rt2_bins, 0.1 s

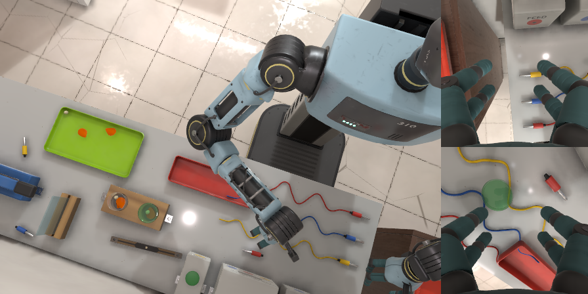R 402 -104 90, 6 6 -100, 73 -68 0, 62, tips 18 -39 131, 19 39 131, -19 40 131, -19 -39 131. L 439 199 146, 37 -4 -93, -9 -100 0, 53, tips 18 35 131, 19 -34 131, -19 -34 131, -19 35 131. Base. Camera 424 -268 1136, -19 -5 -98, -32 95 1

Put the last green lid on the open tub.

0 127 134 121 125 131 128 114 128 128 128 128 128 128 128 128 128 128 128 128 128 128 128 128 128 128 133 128 128 128 128 128 128 128 128 128 128 128 128 128 128 128
